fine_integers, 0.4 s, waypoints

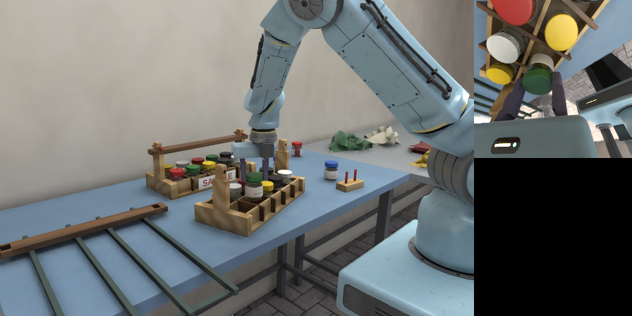R 485 91 110, 0 0 -100, -51 -86 0, 44. Base. Camera -93 696 383, 72 -64 -26, -67 -75 0
48534,9134,11002,30269,-8337,-38,4385,0,0,0

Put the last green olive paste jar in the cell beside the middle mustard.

48521,9169,7668,30273,-8340,-25,3419,-1,-1,0
